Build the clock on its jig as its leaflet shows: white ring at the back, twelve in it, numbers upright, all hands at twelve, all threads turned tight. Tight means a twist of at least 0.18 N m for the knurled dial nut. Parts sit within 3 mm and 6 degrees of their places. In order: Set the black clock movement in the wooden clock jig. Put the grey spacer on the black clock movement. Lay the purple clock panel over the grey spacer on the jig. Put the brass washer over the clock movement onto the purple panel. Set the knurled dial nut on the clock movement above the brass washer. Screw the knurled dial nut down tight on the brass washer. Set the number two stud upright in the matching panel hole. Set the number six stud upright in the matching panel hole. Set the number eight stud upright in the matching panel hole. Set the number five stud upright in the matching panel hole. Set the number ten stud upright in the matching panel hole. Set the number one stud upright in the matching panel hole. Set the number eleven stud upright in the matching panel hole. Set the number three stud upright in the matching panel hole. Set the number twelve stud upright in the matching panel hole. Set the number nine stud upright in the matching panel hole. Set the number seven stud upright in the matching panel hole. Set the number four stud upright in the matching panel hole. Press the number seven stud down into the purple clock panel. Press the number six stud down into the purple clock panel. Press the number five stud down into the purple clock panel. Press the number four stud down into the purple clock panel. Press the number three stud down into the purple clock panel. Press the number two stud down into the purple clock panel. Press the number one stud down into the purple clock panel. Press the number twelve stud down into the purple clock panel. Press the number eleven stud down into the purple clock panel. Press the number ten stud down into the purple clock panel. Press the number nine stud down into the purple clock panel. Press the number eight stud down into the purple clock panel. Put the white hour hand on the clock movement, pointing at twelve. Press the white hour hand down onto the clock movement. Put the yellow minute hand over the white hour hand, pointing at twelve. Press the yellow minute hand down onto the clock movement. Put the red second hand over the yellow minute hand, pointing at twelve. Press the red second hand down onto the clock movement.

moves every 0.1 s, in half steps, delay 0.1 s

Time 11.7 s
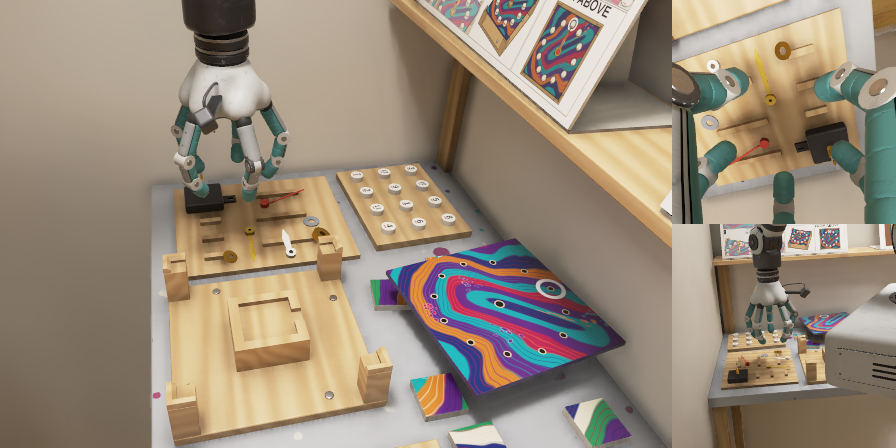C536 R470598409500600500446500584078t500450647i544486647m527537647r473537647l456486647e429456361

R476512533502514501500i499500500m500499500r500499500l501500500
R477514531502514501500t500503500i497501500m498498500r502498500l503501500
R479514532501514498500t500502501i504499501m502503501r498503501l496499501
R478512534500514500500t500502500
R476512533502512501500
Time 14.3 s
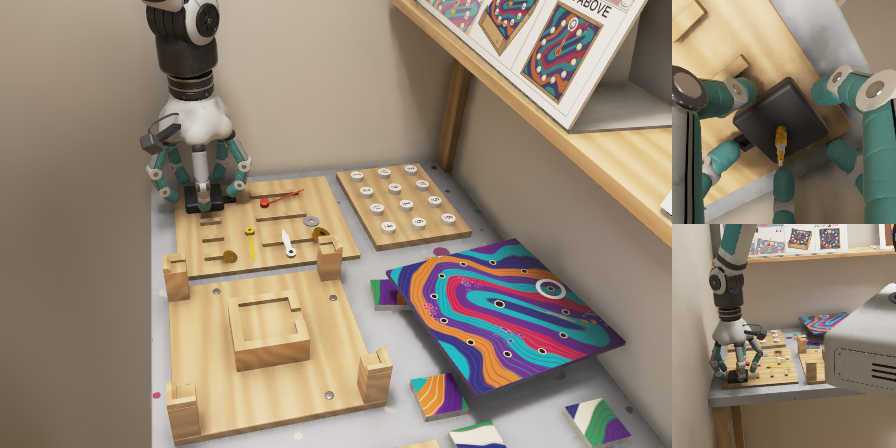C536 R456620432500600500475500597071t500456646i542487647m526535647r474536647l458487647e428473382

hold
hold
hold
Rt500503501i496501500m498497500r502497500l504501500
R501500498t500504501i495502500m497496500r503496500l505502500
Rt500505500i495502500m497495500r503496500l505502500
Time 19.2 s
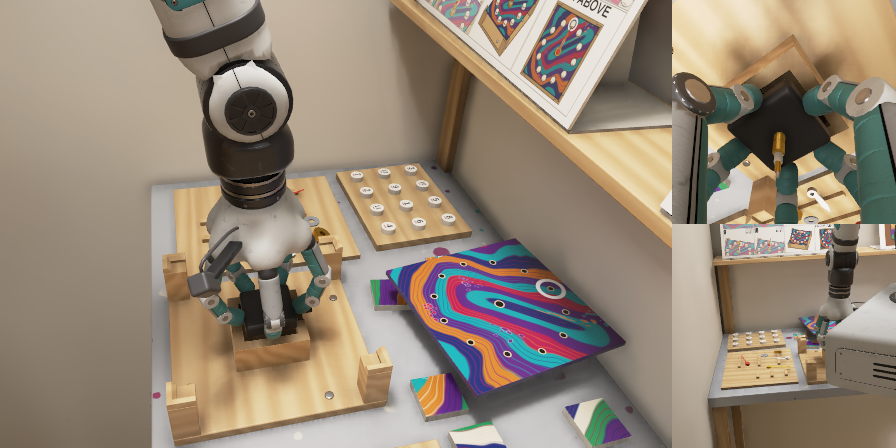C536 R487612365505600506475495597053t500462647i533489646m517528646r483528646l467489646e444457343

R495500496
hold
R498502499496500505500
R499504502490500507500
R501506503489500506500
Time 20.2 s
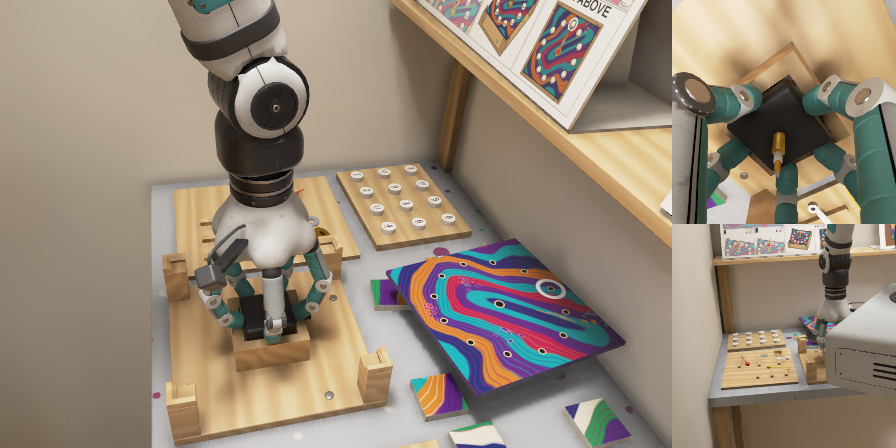C536 R486614365501600499475501597053t500462647i533489646m517528646r483528646l467489646e445459346

hold
Rt500513496i486504495m498490497r501491497l515504494
Rt500505498i495501498m501496499r499496499l505502498
Rt500499500i501500500m501500500r499500500l500500501
Rm501500500r499500500l499500500
Rm501501500r499500500
Rt500499500i501500500m501501500r499501500l499500500
Rt500497500i503499500m503502500r497502500l497499500
Rt500493499i508498500m508507500r493507500l493498499
Rt500489499i513496500m512511500r488511500l488497499
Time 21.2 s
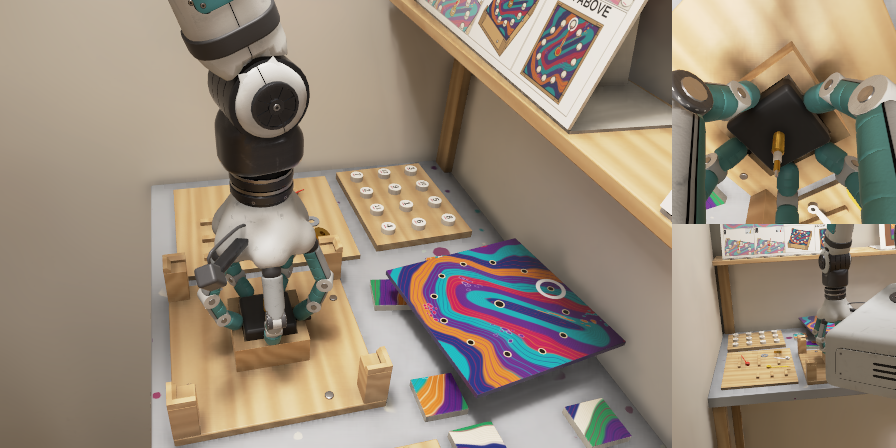C536 R486614365501600499475501597058t500459647i535488646m518530646r482530646l464488647e445460346

Rt500488499i517495500m515515500r486514500l486496500
Rt500491500i519494500m515517500r485516500l488497501
Rt500492501i513496500m513515500r489513500l490497501
Rt500493500i506498500m504506500r496506500l493498500
Rt500496500m499500501r501501501
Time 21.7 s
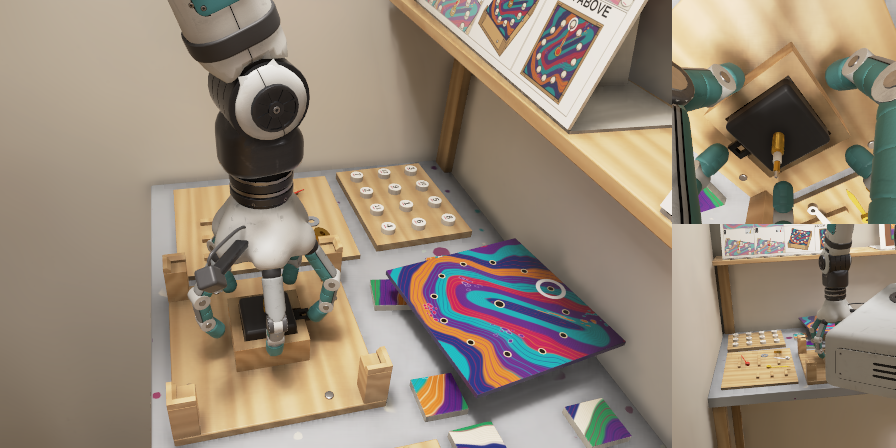C536 R486614365501600499475501597102t500444647i556482646m537549646r464548646l448483647e446460346

Rt500499500r502498501
hold
Ri499500500m499499500
hold
R501496498
R501482498
R498466499
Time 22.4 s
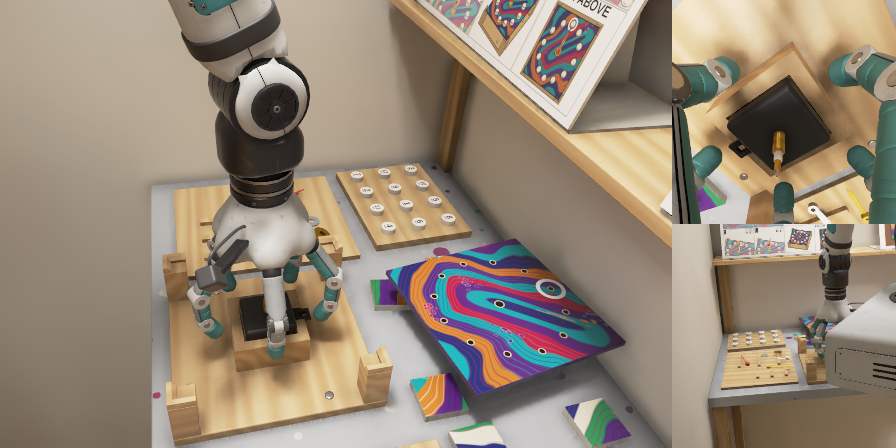C536 R487613365501600499475501597104t500440647i557481646m536549646r465548647l443482646e445460346

R496440498502500501500
R496422498
R499432497
R499454497
R500478500
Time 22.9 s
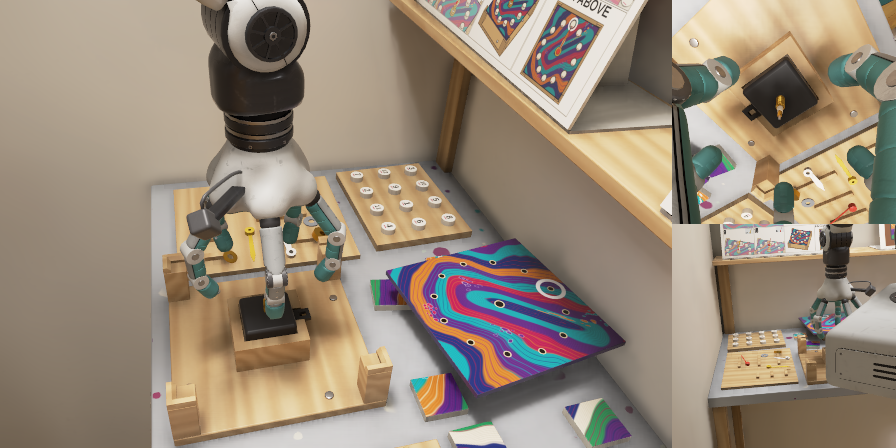C536 R486598364501600500475500597104t500440647i557481646m536549646r465548647l443482646e435451341

R500492500
hold
hold
Rt500498500i503499501m501501500r499501500l496499501
Rt500491502i515496501m505507502r495507502l487496500
Rt500482502i537488495m511516502r489515502l467489497
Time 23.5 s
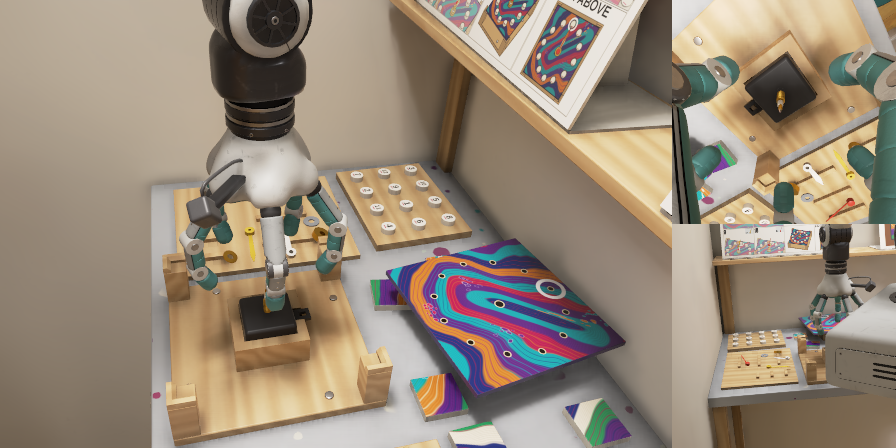C536 R486596365500600500475500597106t500439647i559480647m536549647r464549647l441481647e433450340

Rt500478500i545486487m514519500r488517500l455485487
Rt500483499i534489486m511515499r488517498l464488486
Rt500489499i520493487m507510498l478493487
Rt500492499i511497492l489496492
Rt500496499i506498495l494498495
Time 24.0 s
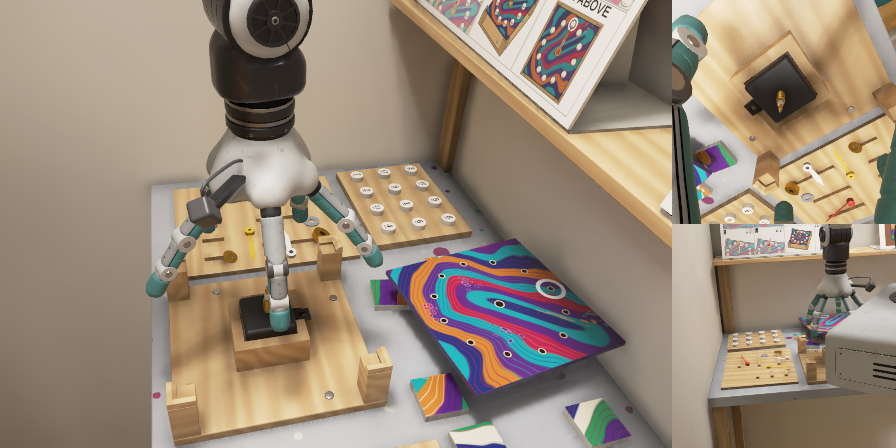C536 R486596365500600500475500597158t500412648i608465633m552572647r448572647l392465633e433450340

Rt500499499l497499497
Rt500505500m498497500r502497500
R499496497t500508500m496494500r504494500
R498494499t500510500m494492500r506493500
R500492500t500510500m494492500r506492500
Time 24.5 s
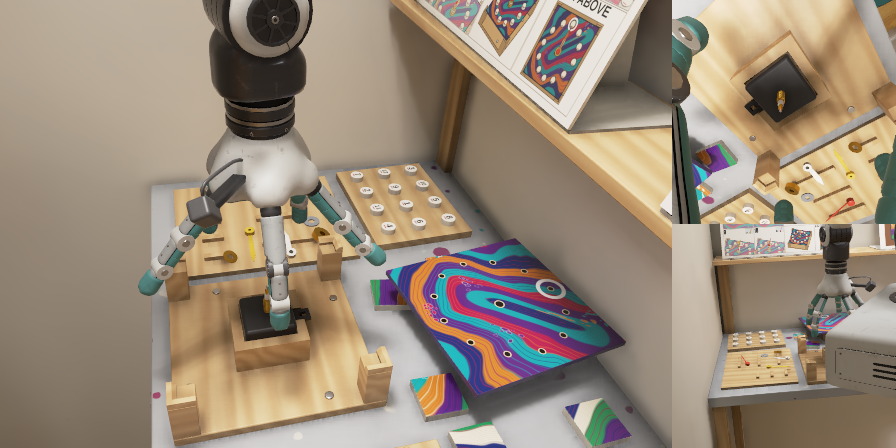C536 R486596364500600500475500597152t500416647i612463629m549568647r451568647l391465633e433450340

R500490504500504500500t500508500m494492500r506492500
R501490507500508500500t500506500m494492500r506492500
R501494512502510501500t500505500m494491500r506491500
R501498516502514501500t500506500m494491500r506491500
R502502519500518500500t500507500m494491500r506491500
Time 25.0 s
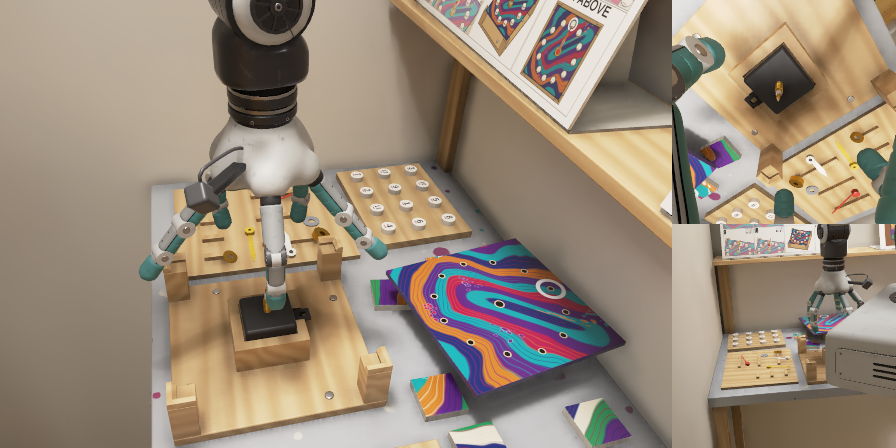C536 R487594367500600500481500598122t500428647i612463629m540555647r460555647l391465633e432450340

R503506521500518500500t500507500m494491500r506491500
R504508524500520500500t500508500m493491500r507491500
R505510527500522500500t500508500m493491500r507491500
R504512529500524500500t500508500m493491500r507491500
R506514529500526500500t500508500m493491497r507491497
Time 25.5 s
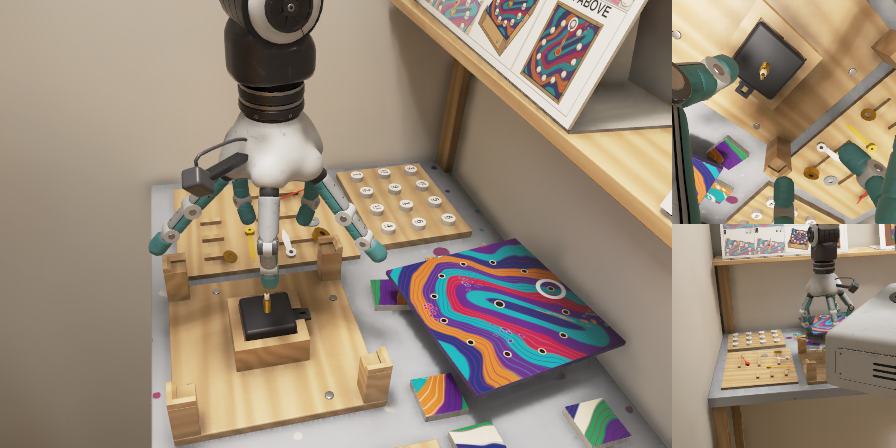C536 R488597373500600500500500600092t500440647i612463629m530541647r470542647l391465633e434452344

R505514531500526500500t500508500m493491493r507491493
R504514530502526501500t500509499m493491489r507491489
R504512529503526499500t500510499m494491489r506491489
R506512529501526498500t500511495m494492493r506492493
R505514531500524500500t500511491m494492497r506492497
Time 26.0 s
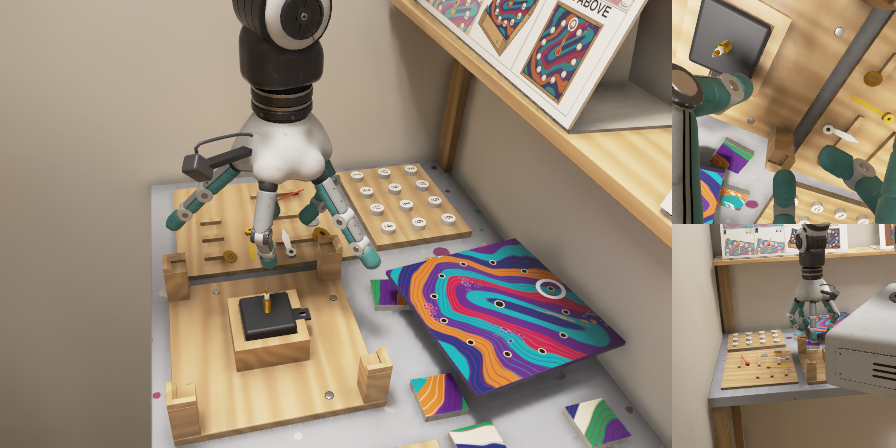C536 R490600382500600500525500597058t500455646i612463629m519527635r481527635l391465633e438456349

R504514530500524500500t500511488m495493498r505493498
R504512529500526500500t500510491
R506512529500526500500t500510495
R504514529502526501500t500508498m499499500
R504514530503526499500t500507499
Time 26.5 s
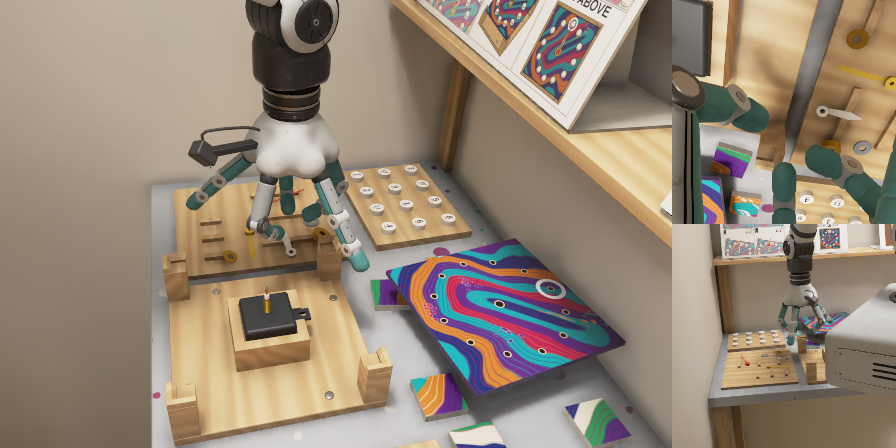C536 R492605391500600499547501588034t500472633i612463629m514519632r486519632l391465633e441460355

R504514529501526498500t500494502m499499500r501499500
R506512529500524500500t500500498i497501503m498496498r503496498l498499498
R505512531500524500500t500502499i501500500m500499500r500499500l496499496
R505512531500526500500t500508497i498501502m499498499r501499499l497499497
R504514529500526500500t500508497i497501503m498497498r502498498l501500500
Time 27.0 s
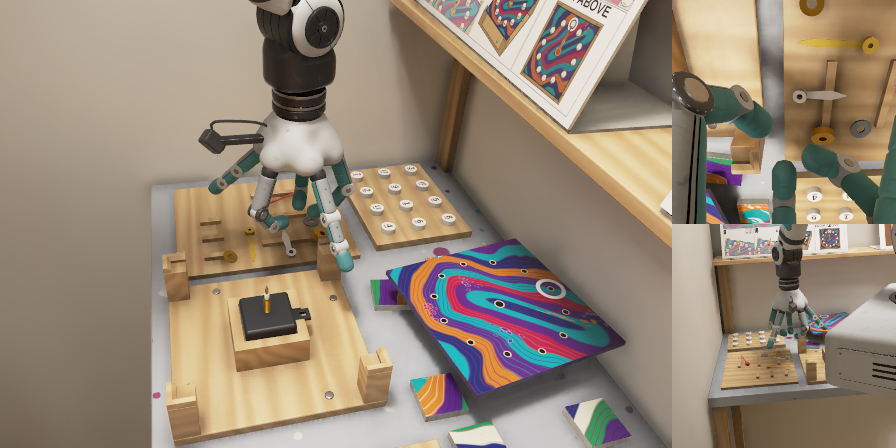C536 R493609399500600500567500575028t500475632i612464630m512517632r488517631l391465633e444465360

R504514529503526499500t500507497i494502505m497496497r503496497l504501503
R504514530503526499500t500498503i503499497m501502502r498502502l493498494
R505512531500526500500
R506514529500526500500t500496503
R506512529500526500500r499501501l496499496
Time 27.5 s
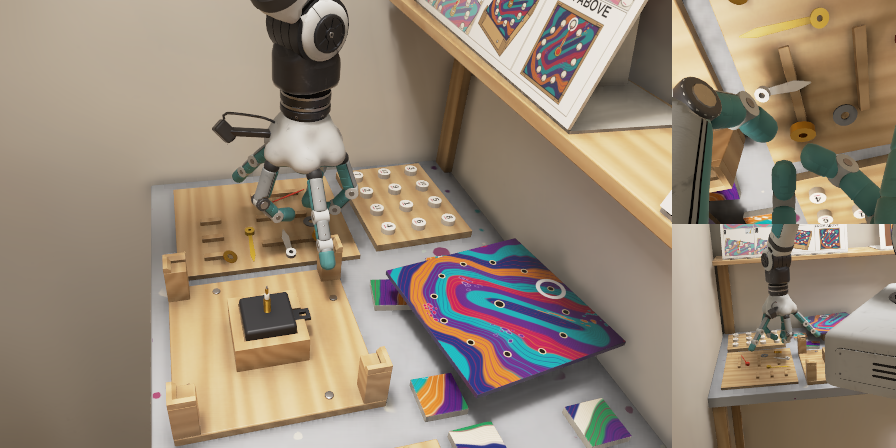C536 R495613408500600500583500556027t500478633i611464630m512517632r487518632l389464631e446471365

R504512529500524500500m501501500
R504512529501524498500
R503512526501522498500l498499498
R504510524502520501500
R503510521502518501500l496499496
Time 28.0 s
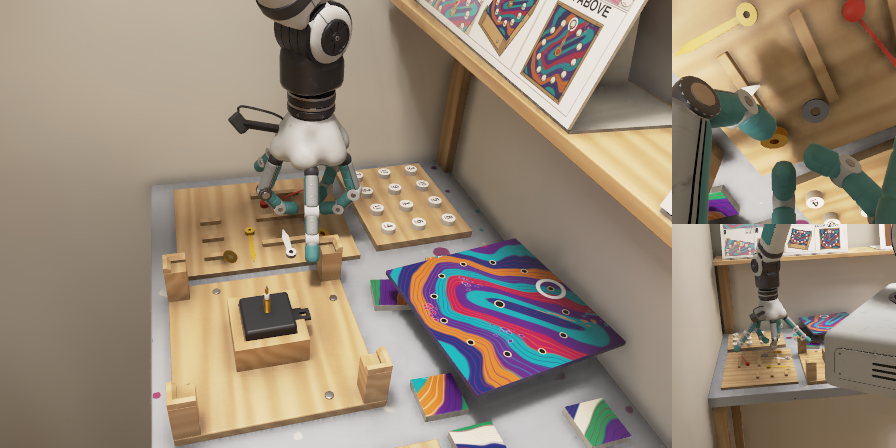C536 R496617416500600500593500536029t500478633i613464629m513518633r487518633l390464632e447476370

R502508519500518500500l497499497
R501506516500514500500
R502504514501512498500
R502504510501510498500
R501504507500508500500
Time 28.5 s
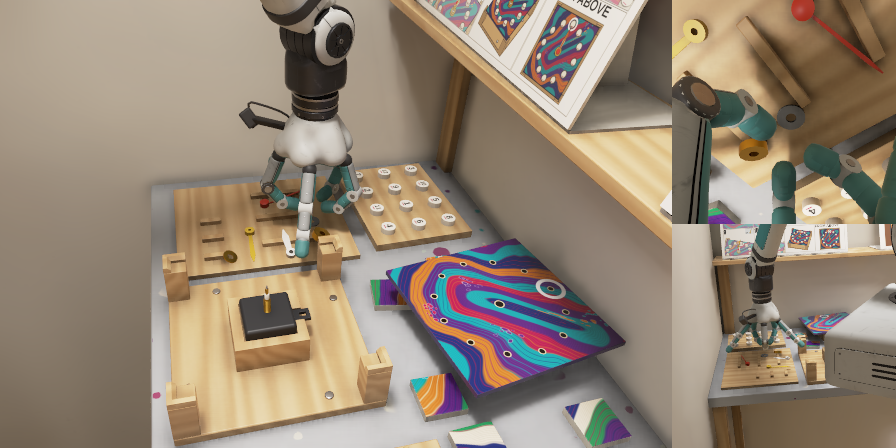C536 R497619421500600500597500522029t500478633i613464629m513518633r487518633l388464630e448480373

R500502504500506500500
R500500504
hold
hold
hold
R498508499
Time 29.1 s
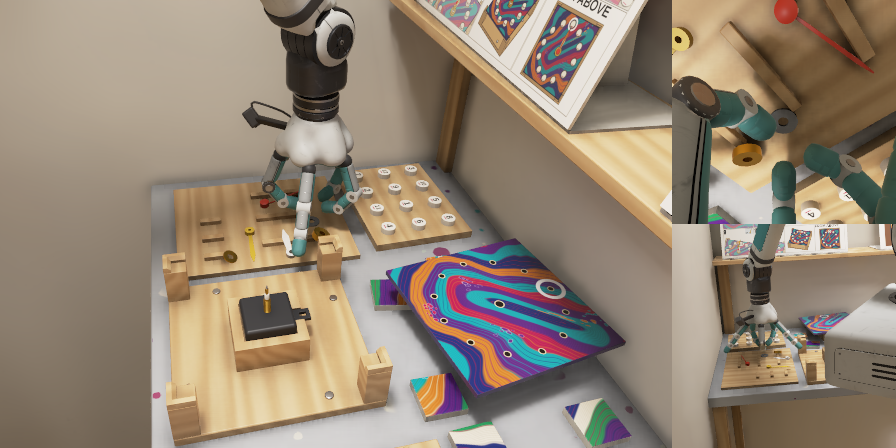C536 R498620422500600500598500519029t500478633i613464629m513518633r487518633l388464630e448481374

R498520499502502501500
R498526499
R499524497500500500500
R499520497
R498516499
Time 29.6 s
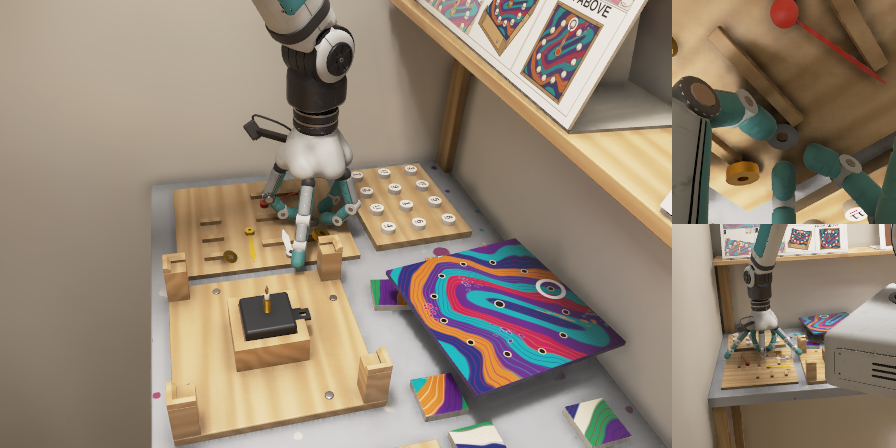C536 R498625422500600500598500518029t500478633i613464629m513518633r487518633l388464630e450485375

R498508499
Rl499500499
Rl501500501
hold
Rt500502500m499499500r501499500l499500499
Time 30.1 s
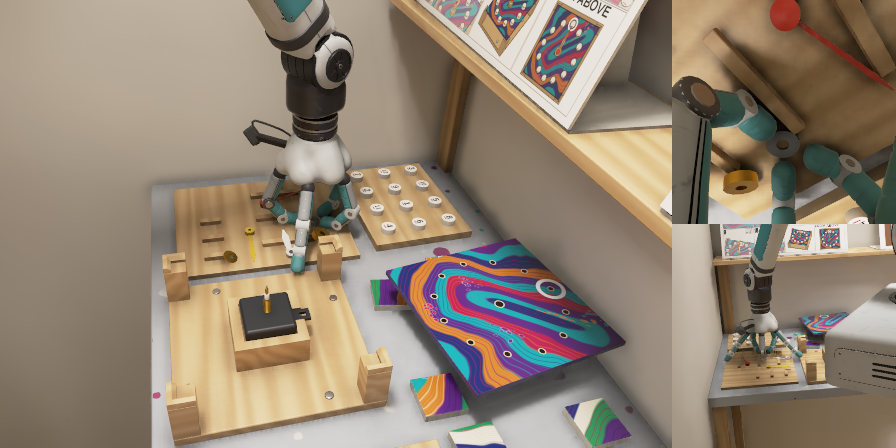C536 R497627422500600500598500519028t500478633i613464629m513518632r487518633l388464630e450486376

Rt500505500m497496500r503496500
hold
Rt500505500m497496500r503496500
Rt500504500m497496500r503496500
Rt500505500m497496500r503496500
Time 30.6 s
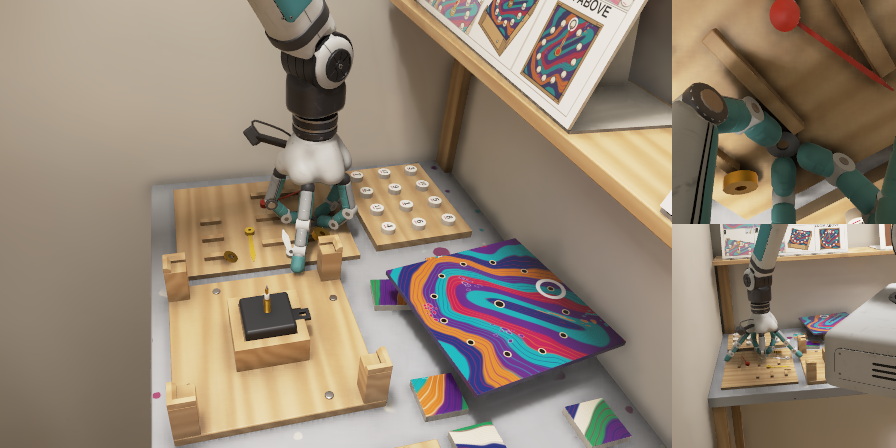C536 R497627422500600500598500519017t500484632i613464629m510514632r490514632l388464630e450486376

Rt500501499m499499499r501499499
Rt500503497i496501503m498498497r502498497l502500501
Ri494502505l505501504
Ri494502505l507502506
Ri494502505l506502505
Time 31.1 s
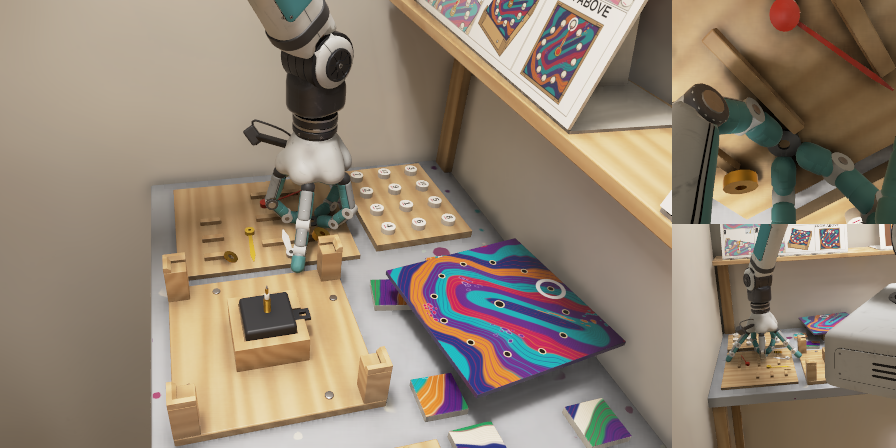C536 R497627422500600500598500519017t500484633i608465633m510514633r490514633l391464633e450486376

Ri494502505l503502503
hold
R499500497i494502505l503501502
R499494497t500502498i494502505m499498498l502501502
R500484496i494502504m499498499r502498499l502501501
R499474497i498500501l501501501
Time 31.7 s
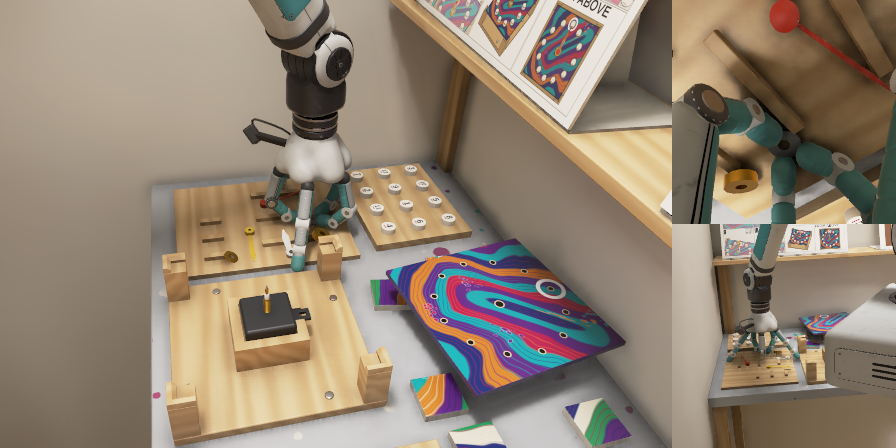C536 R497626422499600500598501519017t500484633i605466636m510514632r490514633l395466636e450486376

R499462497t500502499m499499499r501499499
R497438488i500500499l501500500
R496418471i500501500l499499499
R488424439t500501499i501500500l499499499
R482442410i502499499l500500499
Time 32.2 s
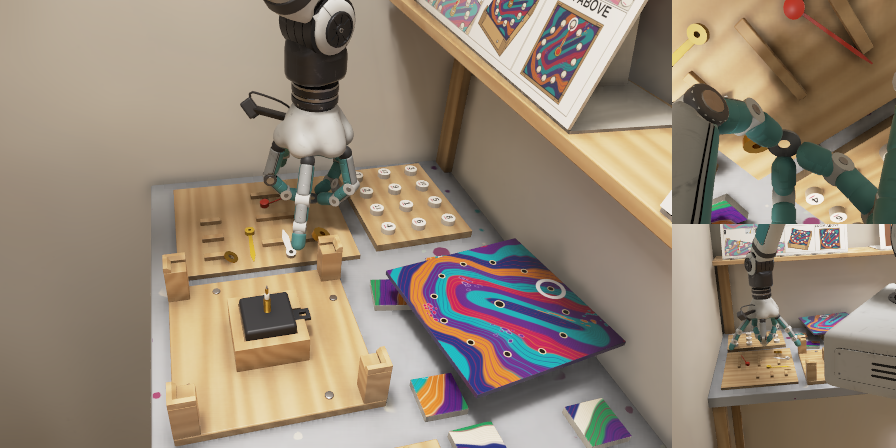C536 R497613419500600500598500519017t500484632i601467638m510514633r490514633l397467637e446476371

R482458392l501500500
R482466388i502499499
R480468387i501500499l499500499
R477468388
R478468386
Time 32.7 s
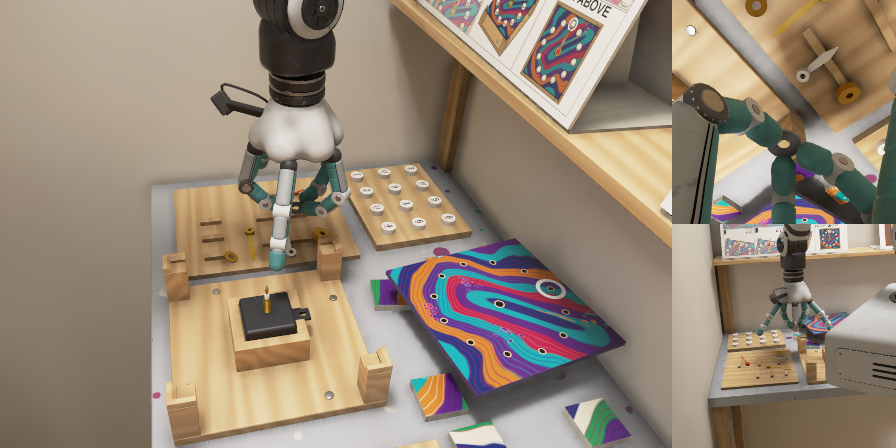C536 R492601392500600501598500519017t500484632i604466636m510514632r490514633l397466637e440459354

R479474389l499500500
R482496401
R484522420
R491534452
R498532481
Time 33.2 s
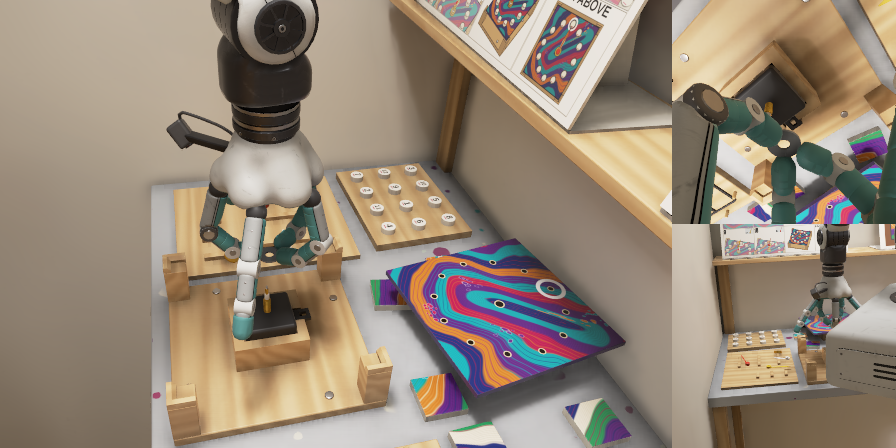C536 R487599365500600501598500519017t500484632i604466636m510514632r490514633l395466636e436452341

R499518497
R498506499
hold
hold
R499506502
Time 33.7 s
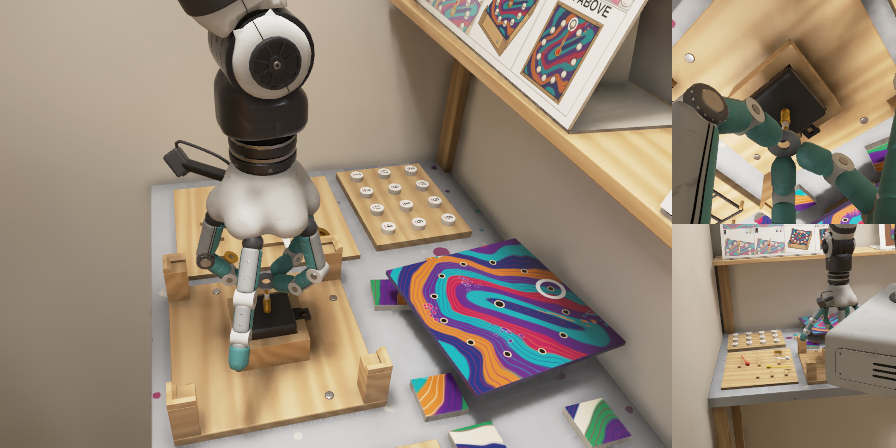C536 R487604363500600500598500519017t500484632i604466636m510514632r490514633l396466636e439454341

R499516502
R497520501
R498520499
R498518499
R498520499
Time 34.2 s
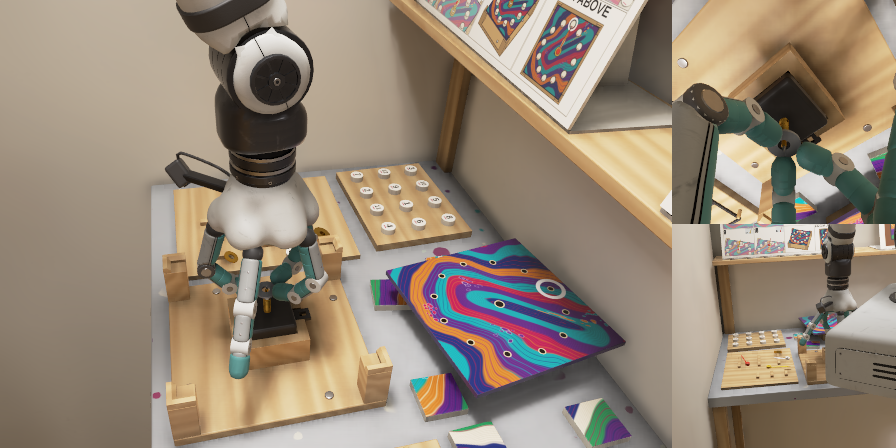C536 R487608363500600500598500519017t500484632i604466636m510514632r490514633l396466636e442456343

R498520499
R498518499
R498518499
R498514499
R499508497
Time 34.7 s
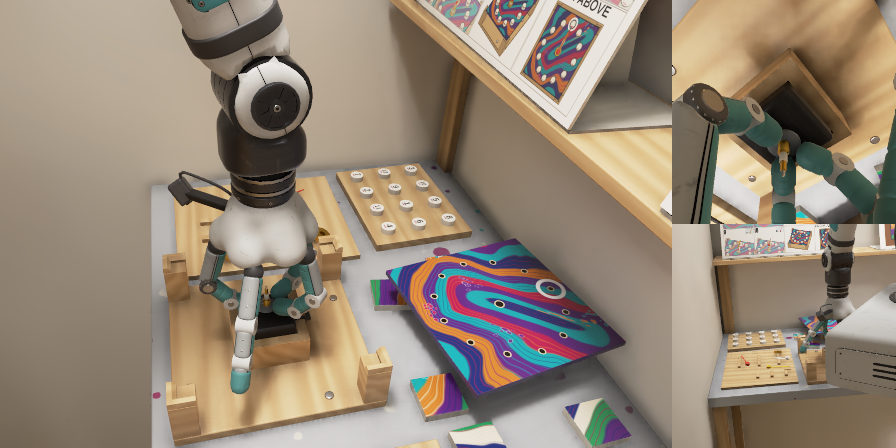C536 R487613363500600500598500519017t500484632i604466636m510514632r490514633l396466636e445459345

hold
hold
hold
Rt500501500m500499500
Rt500501500m500499500r500499500
Rt500499500m500501500r500501500
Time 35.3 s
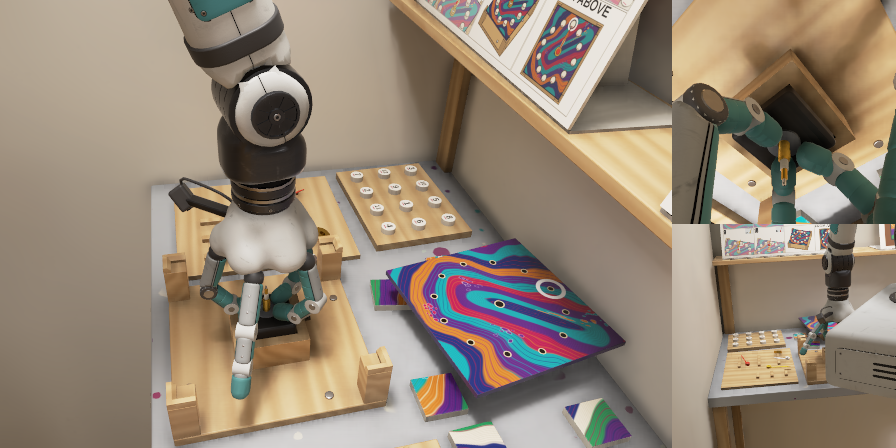C536 R487614363500600500598500519017t500484632i604466636m510514632r490514632l396466636e446460345

Rm501501500r499501500
Rt500498500m501502500r499502500
Rt500495500i504499497m503504500r497504500l496499497
Rt500493500i506498495m504506500r496506500l494498495
Rt500494500i507498494l494498495
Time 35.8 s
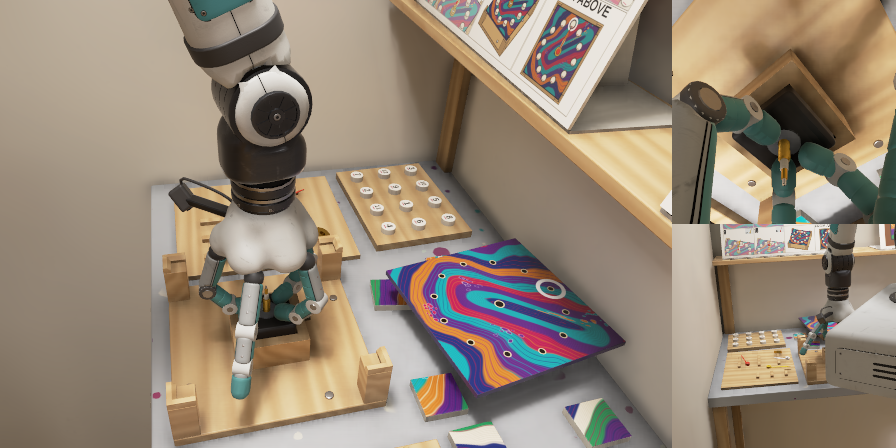C536 R487614363500600500598500519022t500481633i605466636m511515632r489516633l395466636e446460345

Rr498503500l495498496
Ri503499497
Ri502499498
hold
R498490499l499500499
R498474499
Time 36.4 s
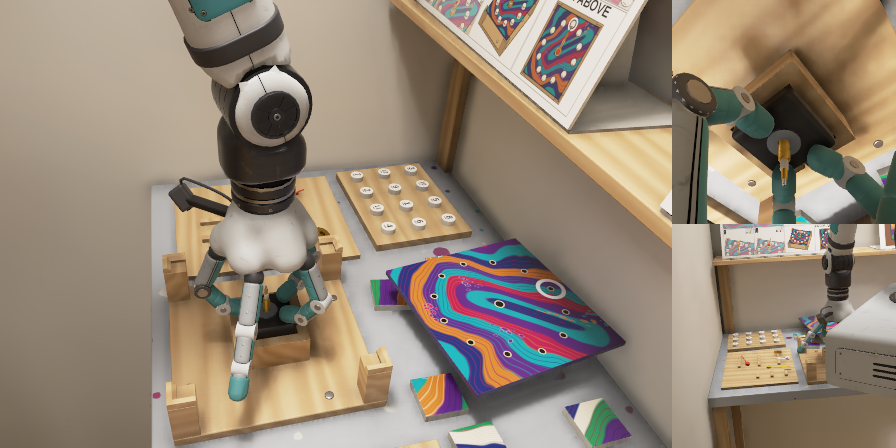C536 R487614363500600500598500519034t500475633i612464629m515520633r485520632l389464631e446460345

R498450499l498499498
R498426499
R498422499
R499438497l499500499
R499464497
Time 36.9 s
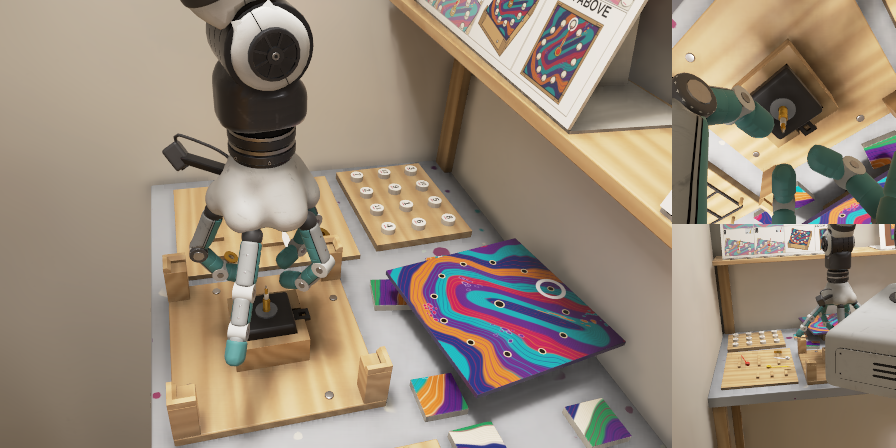C536 R487600363500600500598500519034t500475633i612464629m515520633r485520632l387463629e436452340

R500484500
R500496500
Rl498499498
hold
Rt500497502m501502502r499502502
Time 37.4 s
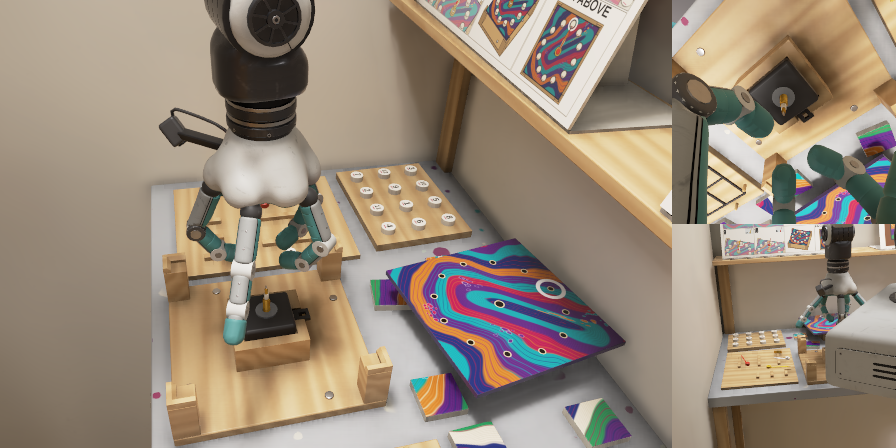C536 R487596363500600500598500519034t500475633i612464629m515520633r485520632l389464631e433450339

Rt500484511m509513511r491513511l499500499
Rt500461517m523532517r477532517
Rt500450512m533545512r467545512
Rt500455502m528539502r472539502
Rt500472496
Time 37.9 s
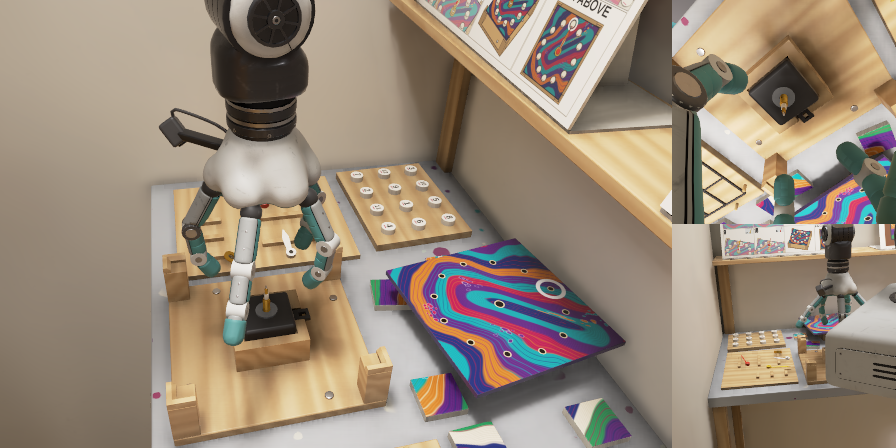C536 R487596363500600500598500519108t500438650i612464629m536550650r464550650l388464630e433450339

Rt500487497m507509497r493509497
Rt500496499
hold
R500498500498494499500t500509500m498497500r502497500
R504498500495486496500t500512500m496494500r504494500
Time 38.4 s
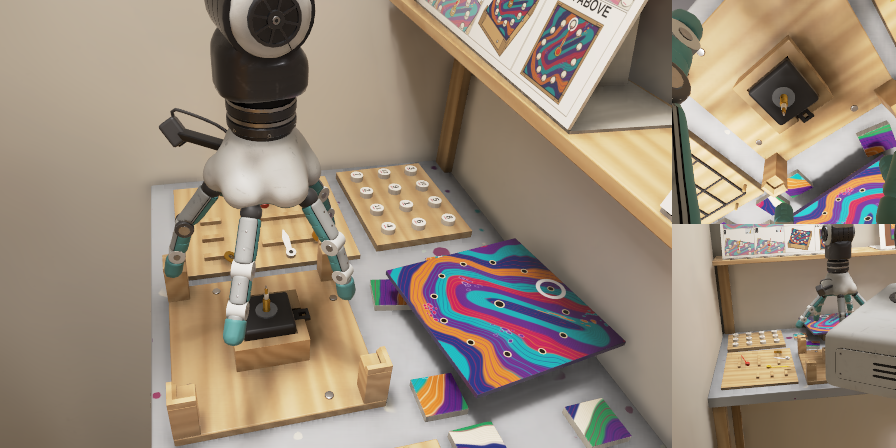C536 R487596363500600500598500519158t500410647i612464629m553573647r447573647l388464630e433450339

R508500502494476495500t500511500m494492500r506492500
R510500502492470494500t500508500m494492500r506492500
R513498501490466493500t500506500m494492500r506492500
R513498501487464494500t500505499m494492499r506492499
R513498501485460493500t500504499m494492499r506491499
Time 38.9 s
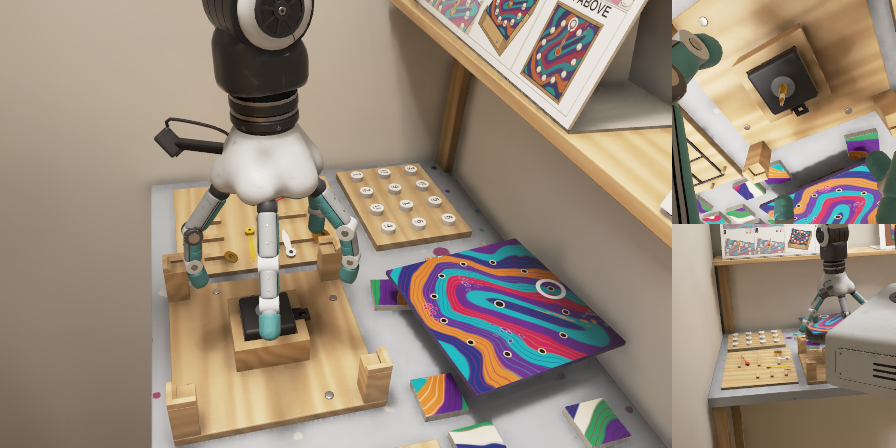C536 R489596364505600494591498540135t500426647i612464629m545562647r455562647l388464630e433450341

R514498502485456491500t500505500m494492500r506491500
R516498503485454491500t500506500m494492500r506491500
R516500503484452492500t500508500m493491500r507491500
R517500501481450493500t500508500m493490500r507491500
R517500501481450493500t500508500m493490500r507491500
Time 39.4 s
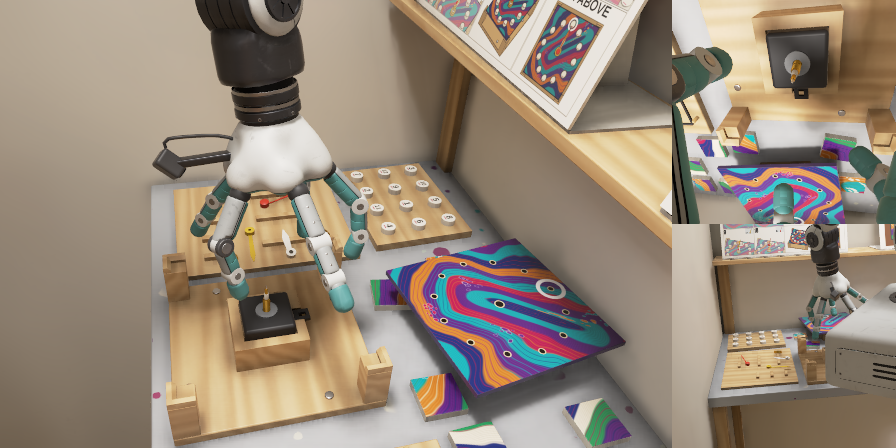C536 R494596364516597484567500574107t500435646i612464629m535549647r465548646l388464630e433451344

R519498502481448493500t500508500m493491500r507491500
R519498502479446493500t500507500m493491500r507491500
R519500502479446493500t500508500m493491500r507491500
R521500503478446494500t500510500m493490500r507490500
R522498501477446493500t500511500m493490500r507490500
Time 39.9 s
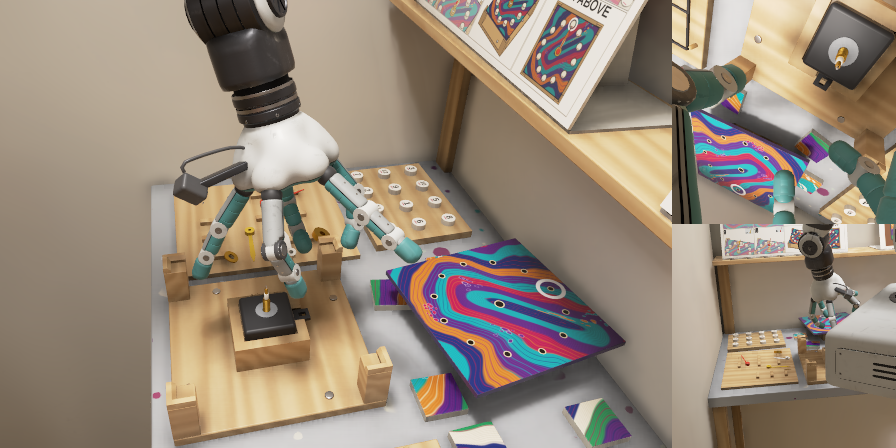C536 R500596365532592478524514596076t500447646i612463629m525535647r475535647l388464630e433453348

R522498501477446493500t500511500m493490500r507490500
R522500501478448494500t500511500m494491500r506492500
R522498501478448494500t500511500m497495500r503496500
R522498501478450496500t500511500m498497500r502497500
R520498500478450496500t500508500r500499500
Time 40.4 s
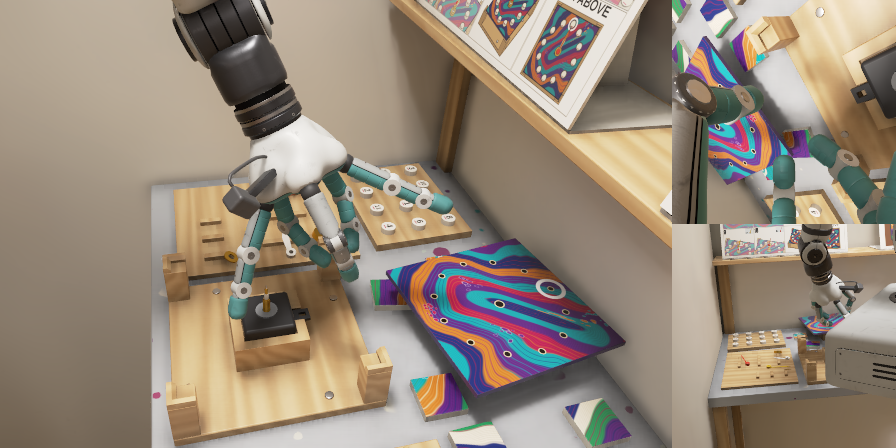C536 R506596366547586479477535591043t500465647i612463629m516522647r484522647l388464630e435454350

R522500501478452496500t500505497i499500502m495494497r505493497l500500499
R520500500480454495500t500501500i501500500m499499500r501499500l499499499
R520498500480454495500t500502501
R520498500480456495500t500505498i499500501m498497498r502497498l499499499
R520498500480460495500t500499500i500500499m501501500r499501500l498500498
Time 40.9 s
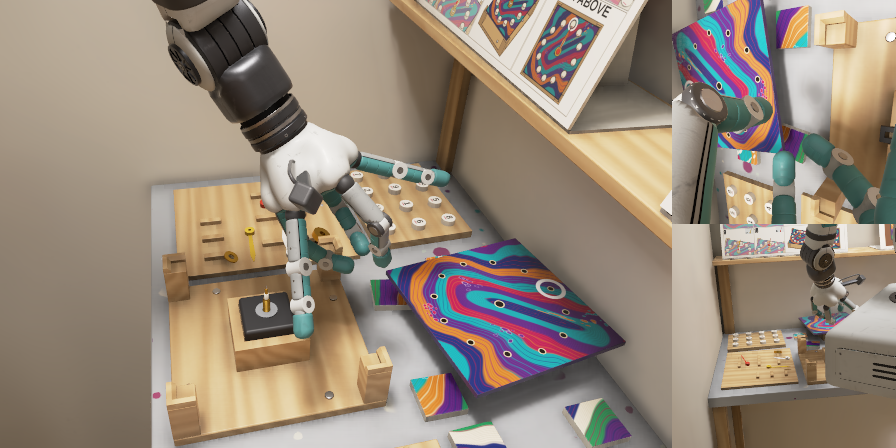C536 R512596367558581486443552563033t500473646i613464629m514519646r486519646l389464631e437455350

R520498500482462496500t500499500m501501500r499501500
R518498499484462497500t500499502m502503502r498503502
R515498500484464497500i502499498m501502501l497499497
R515498500484468497500i502499498
R515498500486470496500
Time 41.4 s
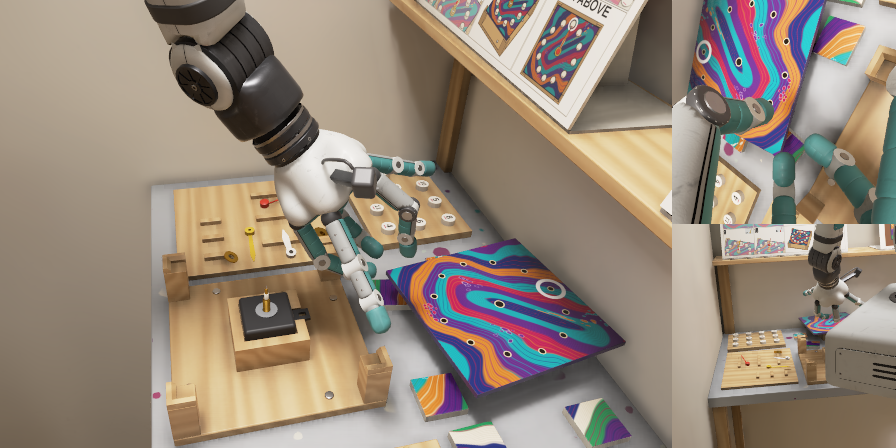C536 R518596368564577495427562529034t500474646i609464632m514520647r485520647l389464631e439456348

R513498500488472497500i504499496
R512498499488476497500l498499498
R512498499488480497500
R509498500490482498500l499500499
R506498501495486497500
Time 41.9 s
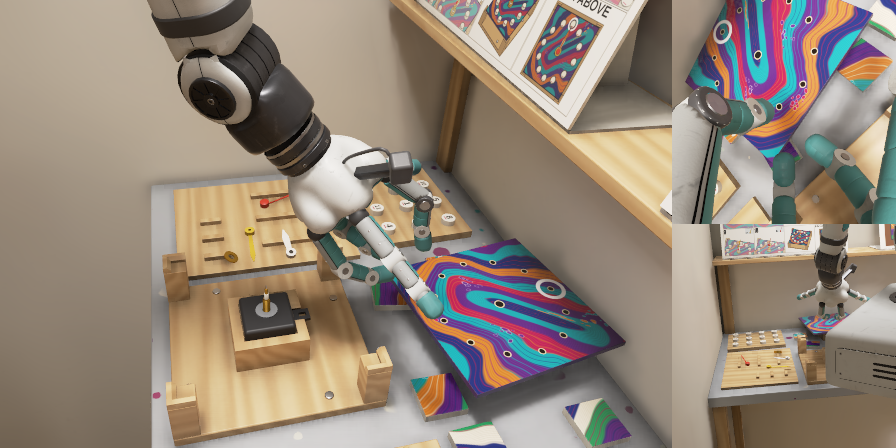C536 R522596368566575501425566503034t500475647i610464632m514520647r485520647l387463629e441457347

hold
hold
hold
R503498488499490502500
R507498479498480504500
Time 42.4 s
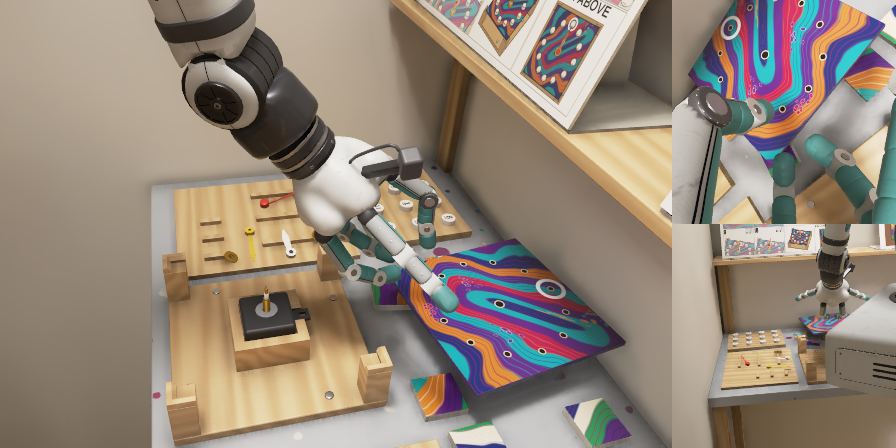C536 R523596368567574503426567497034t500475647i610464632m514520647r485520647l387464629e442457346

R510498474499476506500
R509496476497478505500
R505496485496486503500
hold
hold
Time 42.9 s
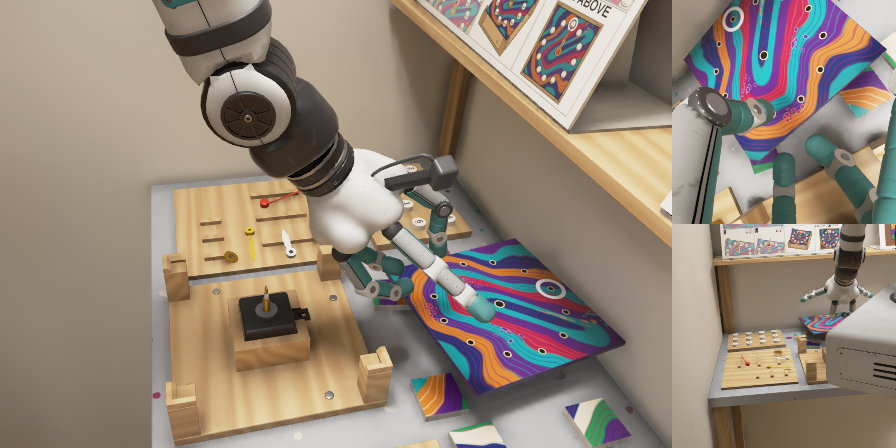C536 R525595364562577513425564482034t500475647i610464632m514520647r485520647l387464629e443456340

hold
hold
R494500508504508497500
R491504520504516495500
R490520522503518495500
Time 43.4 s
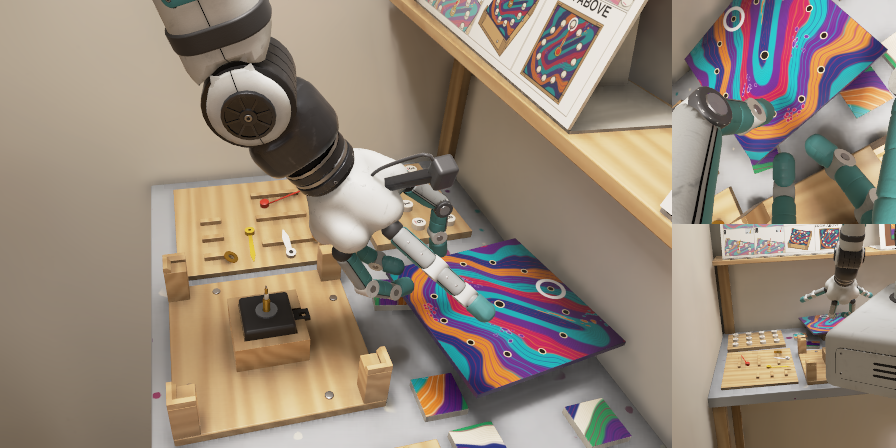C536 R525595364563577512425564484034t500475647i610464632m514520647r485520647l387464629e443456340

R496540518503516495500
R502556510502510496500
R507562503
R511554501500500496500
R512542499502500492500
